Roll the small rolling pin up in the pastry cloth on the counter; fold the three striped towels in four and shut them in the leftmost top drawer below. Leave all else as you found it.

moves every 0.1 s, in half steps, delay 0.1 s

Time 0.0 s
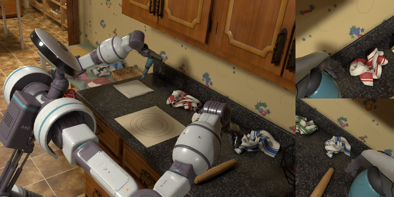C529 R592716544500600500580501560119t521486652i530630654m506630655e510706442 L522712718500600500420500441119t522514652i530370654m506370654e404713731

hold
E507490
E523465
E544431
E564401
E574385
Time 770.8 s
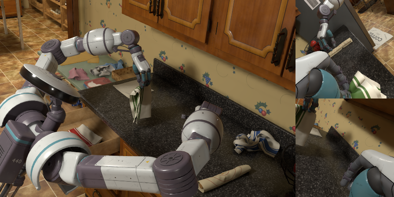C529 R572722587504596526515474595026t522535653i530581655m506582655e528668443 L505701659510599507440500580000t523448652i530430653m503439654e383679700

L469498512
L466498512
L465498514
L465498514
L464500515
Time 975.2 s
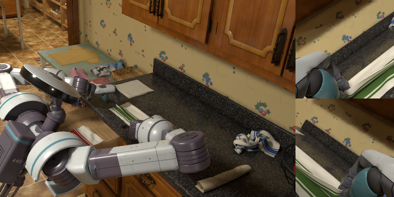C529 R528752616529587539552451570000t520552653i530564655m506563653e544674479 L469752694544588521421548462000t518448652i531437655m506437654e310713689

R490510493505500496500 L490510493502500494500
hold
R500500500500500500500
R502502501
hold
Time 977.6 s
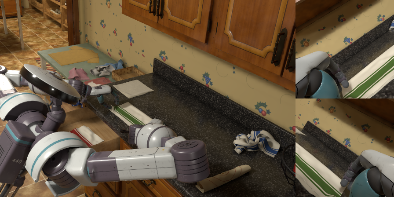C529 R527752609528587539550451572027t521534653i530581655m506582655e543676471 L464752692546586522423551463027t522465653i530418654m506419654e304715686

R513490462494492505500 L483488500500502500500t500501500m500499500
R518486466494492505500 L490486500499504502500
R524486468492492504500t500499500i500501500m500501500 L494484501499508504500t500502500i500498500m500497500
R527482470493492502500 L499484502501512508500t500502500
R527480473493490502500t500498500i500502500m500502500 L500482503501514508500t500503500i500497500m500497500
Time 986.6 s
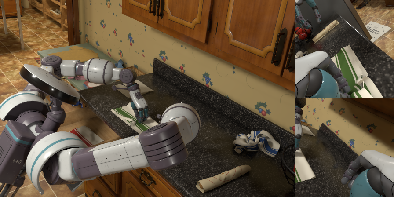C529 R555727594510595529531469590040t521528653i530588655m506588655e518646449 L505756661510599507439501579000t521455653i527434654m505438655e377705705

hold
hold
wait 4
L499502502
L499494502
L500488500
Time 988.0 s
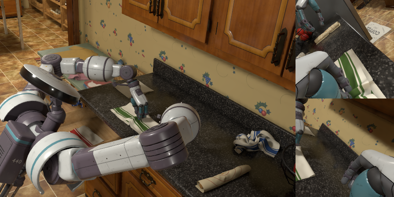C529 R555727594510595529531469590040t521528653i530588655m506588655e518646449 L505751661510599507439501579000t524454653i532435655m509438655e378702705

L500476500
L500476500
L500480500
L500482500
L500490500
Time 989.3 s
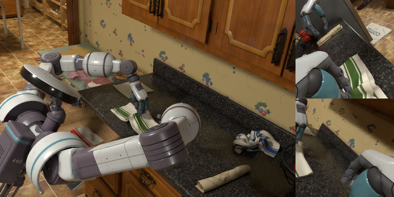C529 R555727594510595529531469590040t521528653i530588655m506588655e518646449 L505744661510599507439501579000t524454653i532435655m509438655e378699704

L500476500e503496500
L500474500e503498500
L500472500
L500468500
L500466500
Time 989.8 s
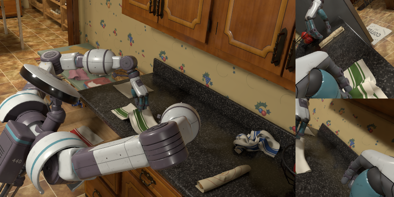C529 R555727594510595529531469590040t521528653i530588655m506588655e518646449 L505737661510599507439501579000t524454653i532435655m509438655e378697704

L500466500
L501466498
L500464500
L500462500
L500462500
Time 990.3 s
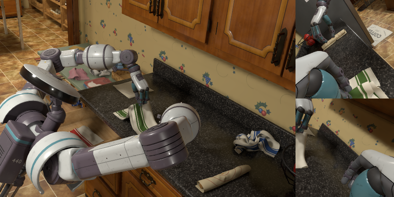C529 R555727594510595529531469590040t521528653i530588655m506588655e518646449 L505728661510599507439501579000t524454653i532435655m509438655e379693703

L500462500
L502462501e507490498
L502460501e507490498
L500462500e507490498
L500462500
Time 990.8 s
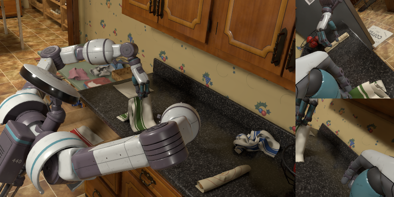C529 R555727594510595529531469590040t521528653i530588655m506588655e518646449 L505719661510599507439501579000t524454653i532435655m509438655e380689702

L500464500
L501464498
L500464500
L500466500
L500468500
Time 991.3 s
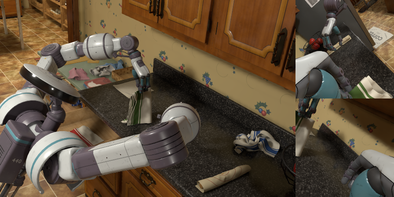C529 R555727594510595529531469590040t521528653i530588655m506588655e518646449 L505708661510599507439501580000t524454653i532435655m509438655e382685701

L500470500
L500472500
L500474500
L500476500
L500478500
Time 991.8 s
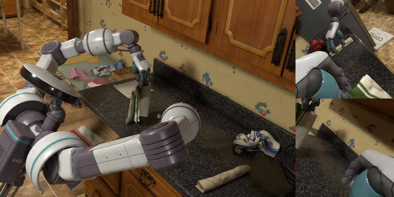C529 R555727594510595529531469590040t521528653i530588655m506588655e518646449 L505701661510599507439501580000t524454653i532435655m509438655e383682700

hold
L500496500
hold
hold
hold
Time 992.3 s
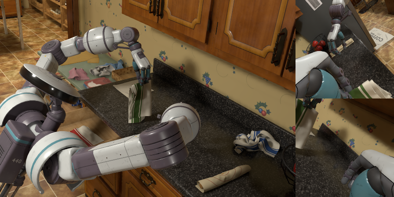C529 R555727594510595529531469590040t521528653i530588655m506588655e518646449 L505698661510599507439501579000t524454653i532435655m509438655e383680700

hold
hold
hold
hold
hold
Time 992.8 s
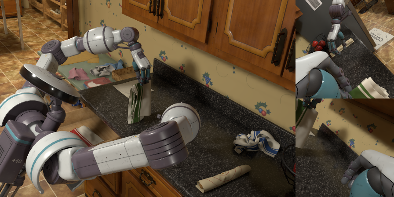C529 R555727594510595529531469590040t521528653i530588655m506588655e518646449 L505698661510599507439501579000t524454653i532435655m509438655e383680700

hold
hold
hold
hold
hold
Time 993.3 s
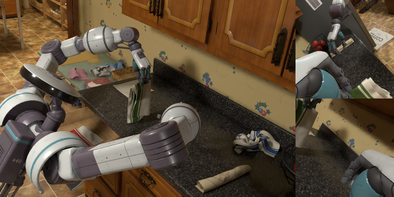C529 R555727594510595529531469590040t521528653i530588655m506588655e518646449 L505698661510599507439501579000t524454653i532435655m509438655e383680700

hold
hold
hold
hold
hold
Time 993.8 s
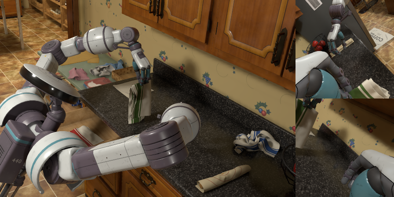C529 R555727594510595529531469590040t521528653i530588655m506588655e518646449 L505698661510599507439501579000t524454653i532435655m509438655e383680700

hold
hold
hold
hold
E508505
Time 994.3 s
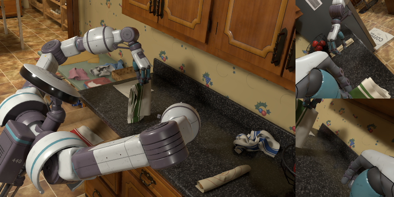C529 R555727594510595529531469590040t521528653i530588655m506588655e518646449 L505698661510599507439501579000t524454653i532435655m509438655e383680700

E532518
E566536
E598553
E615562
E613561
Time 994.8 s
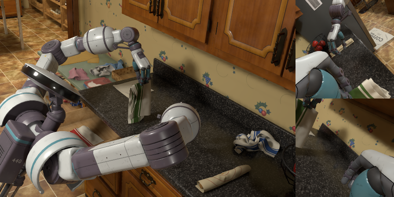C529 R555727594510595529531469590040t521528653i530588655m506588655e518646449 L505698661510599507439501579000t524454653i532435655m509438655e383680700

E590549
hold
hold
hold
hold
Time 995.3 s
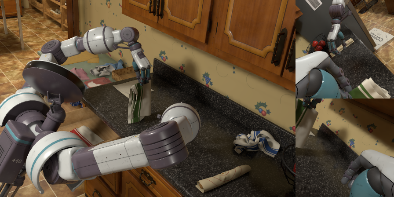C529 R555727594510595529531469590040t521528653i530588655m506588655e518646449 L505698661510599507439501579000t524454653i532435655m509438655e383680700

hold
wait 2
L499494502
L497486505e500502500
L495482506
L496484507
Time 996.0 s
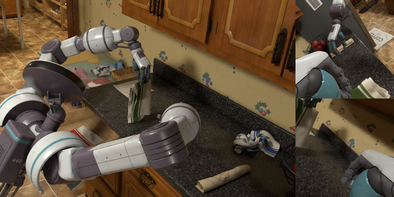C529 R555727594510595529531469590040t521528653i530588655m506588655e518646449 L505696662510599507439501580000t524454653i532435655m509438655e383680700

L496482507
L495484506
L497490503
hold
hold
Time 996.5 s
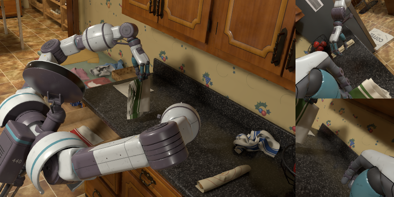C529 R555727594510595529531469590040t521528653i530588655m506588655e518646449 L504693663510599507439501580000t524454653i532435655m509438655e383679700

hold
hold
B493500500
B478500500
B462500500
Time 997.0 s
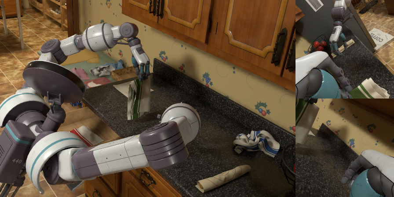C529 R555727594510595529531469590040t521528653i530588655m506588655e517646448 L504693663510599507439501580000t524454653i532435655m509438655e382679699

B453500500
B453500500
B463500500
B481500500
hold
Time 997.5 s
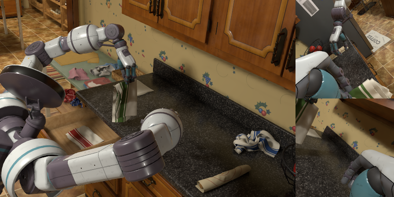C529 R538726581511595529531469590040t521528653i530588655m506588655e501646436 L486691650511599507439501580000t524454653i532435655m509438655e366679687

hold
hold
hold
hold
hold
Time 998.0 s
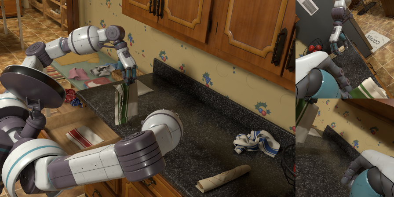C529 R538727581510595529531469590040t521528653i530588655m506588655e500646436 L486693650510599506439501580000t524454653i532435655m509438655e365679686

hold
hold
hold
hold
hold
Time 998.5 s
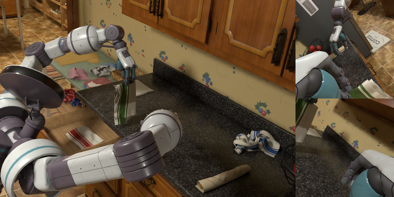C529 R538727581510595529531469590040t521528653i530588655m506588655e500646436 L486693650510599507439501579000t524454653i532435655m509438655e365679686

L486500502
L472502504
L462500505
L458498506498502501500
L456500505499502502500
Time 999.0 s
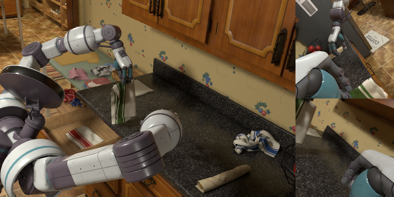C529 R537727580510595529531469590040t521528653i530588655m506588655e500646435 L481693650510599507439501579000t524454653i532435655m509438655e360680687

L456502505
L455502503
L453502503499502502500
L451502502
L451502502e461518503
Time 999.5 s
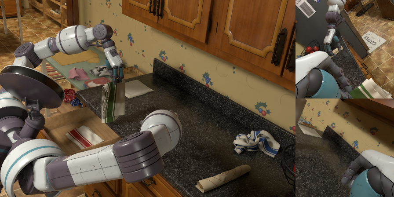C529 R537727580510595529531469590040t521528653i530588655m506588655e500646435 L469693651509599506440501580000t524454653i532435655m509438655e350682688

L450502500499502502500
L448504501
L448504499497502503500
L447506497
L447506497
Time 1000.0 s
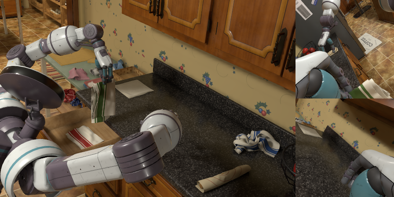C529 R537727580510595529531469590040t521528653i530588655m506588655e500647435 L456694651508600505441501581000t524454653i532435655m509438655e339685688

L448506494499502502500
L450506492
L449508490499502502500
L448510486
L447514484499500502500
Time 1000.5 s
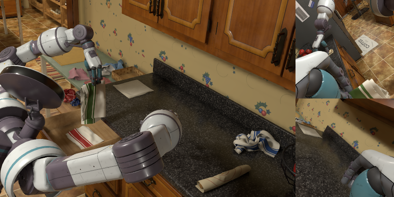C529 R537727580510595529531469590040t521528653i530588655m506588655e500647435 L443696650507600504442501582000t524454653i532435655m509438655e327689687

L447520482e454524493
L444524481e450532492
L444530479
L446534479
L450538479
